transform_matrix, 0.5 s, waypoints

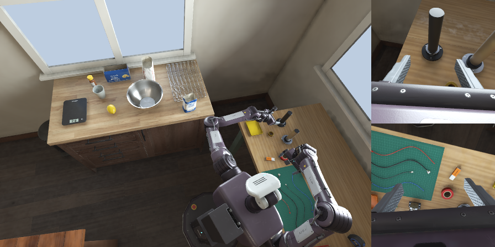R 438 66 265, 0 0 -100, 0 100 0, 110. L 681 377 143, 81 -14 -57, -18 -98 0, 80. Base. Camera -297 63 1427, 26 40 -88, 87 -49 3
right matrix: -1.000 0.000 -0.002 0.438 0.000 1.000 -0.002 0.066 0.002 -0.002 -1.000 0.265; gripper: 0.110
left matrix: 0.559 -0.178 0.810 0.681 -0.104 -0.984 -0.145 0.377 0.822 -0.003 -0.569 0.143; gripper: 0.080
base: 0.000 0.000 0.000

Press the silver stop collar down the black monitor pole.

right matrix: -1.000 0.000 -0.002 0.439 0.000 1.000 -0.003 0.066 0.002 -0.003 -1.000 0.265
left matrix: 0.560 -0.181 0.808 0.679 -0.104 -0.983 -0.149 0.377 0.822 -0.001 -0.570 0.146
